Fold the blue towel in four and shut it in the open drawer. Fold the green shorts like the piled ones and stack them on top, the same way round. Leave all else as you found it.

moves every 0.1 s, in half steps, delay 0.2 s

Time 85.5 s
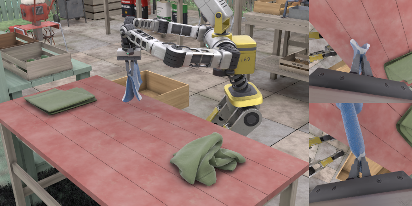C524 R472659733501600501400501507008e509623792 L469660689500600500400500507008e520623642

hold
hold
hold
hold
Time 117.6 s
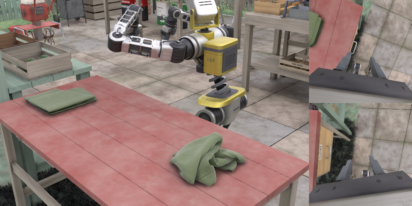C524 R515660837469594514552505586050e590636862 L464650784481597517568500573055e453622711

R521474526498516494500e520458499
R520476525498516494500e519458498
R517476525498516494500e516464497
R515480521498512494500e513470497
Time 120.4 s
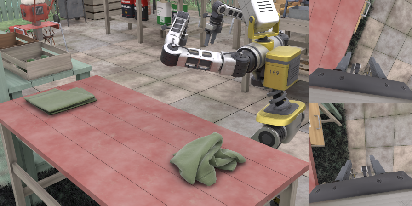C524 R582651784479596515564502577054e655623805 L527650719480597516563500577055e521622645

B482500502
hold
B499500503
B501500508
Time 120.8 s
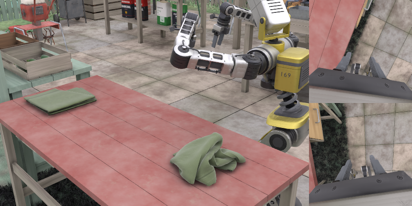C524 R588650778478596515563502577054e661623799 L534650713480597516563500578055e528622639

B501500516
B501500524
B502500531
L499500498 B502500538
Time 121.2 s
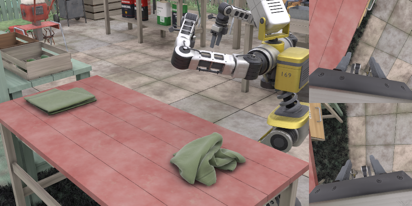C524 R583651776478596514560502580054e654623800 L531650708479597515559500581055e529622634

R499500498 B502500545
R499500498 B503500551
B504500556
B504500561
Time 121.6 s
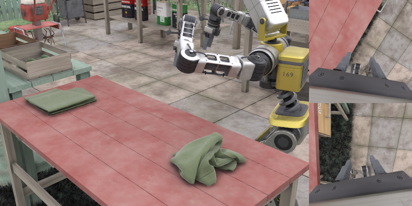C524 R569651767476596511548502588054e637623801 L527650693477597512548500588055e535622619

B504500566
L500500497 B504501570
R499500498 B505501573
B505500576
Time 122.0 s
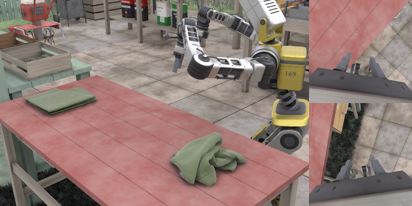C524 R550651751475597506530502595054e610623797 L524650670475597507529500596055e547622599

B505500579
B505500581
B505500582
B505501582
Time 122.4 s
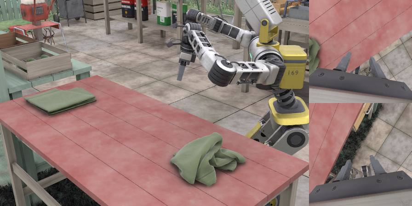C524 R533651727474597500506502600054e580623786 L528650642474597501506500600055e567622579

B505501582
B505500581
B505500579
B505500576
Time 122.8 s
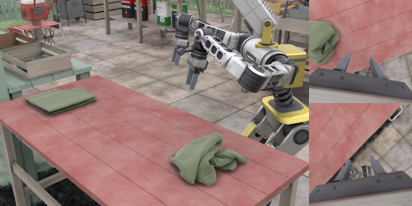C524 R522651698475597493481502598054e552623767 L538650614475597495480500598055e592622563

B505500573
B505500570
B504501566
B504501561
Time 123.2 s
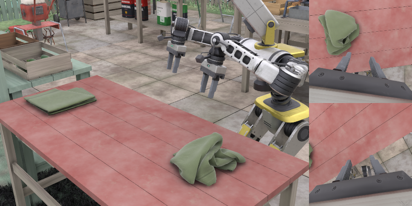C524 R518651671477597488459502591054e532623745 L553650593477597489458500591055e617622555

B504500556
B503500550
R500500503 L498500501 B502500544
B502500537
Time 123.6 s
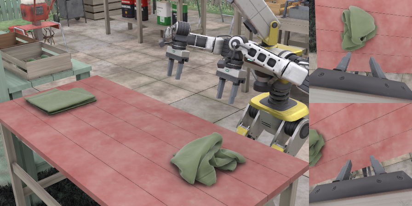C524 R520651649479597484444502583054e520623725 L568650579479597485443500582055e637622553

B502500530
L498500501 B502500523
B501500516
R498500501 L498500501 B501500509
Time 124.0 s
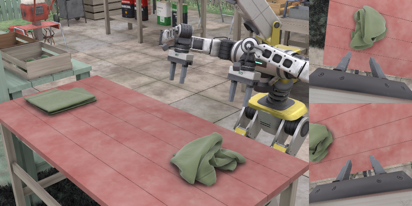C524 R522651638481597482436502577054e516623713 L577650572480597483435500576055e648622553

hold
L498500501
hold
hold
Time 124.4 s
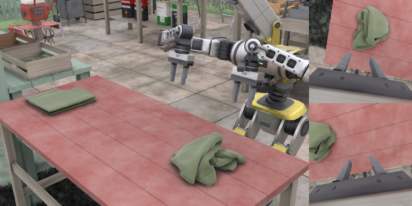C524 R522651636481597482435502576054e515623711 L578650571481597483434500575055e650622553

hold
L499500493500506500500
L499500486500514500500
L498502481498516501500
L499504480500516503497
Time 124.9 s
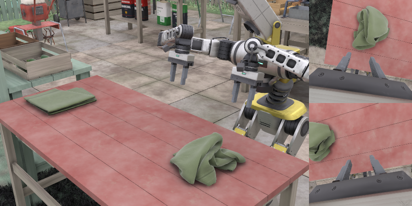C524 R522651636481596482435502576054e515623712 L578650571480597484437500578055e651623553

L498504481501518502497
L498504481500520500500
L498504478498520501500
L498506478500520503500
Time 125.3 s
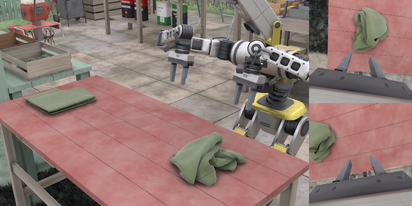C524 R522651636481596482435502576054e515623711 L577650566477596487448500585052e653625552

L498508478500522503500
L498508478498522501500
L497508477498522501500
L497510477498524501500
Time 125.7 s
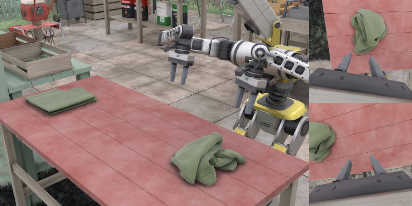C524 R522651636481596482435502576054e515623711 L577652561473596490463499593052e656627552

L498512478500524503500
L496512480501524502497
L496514480500524500500
L495514478498524501500
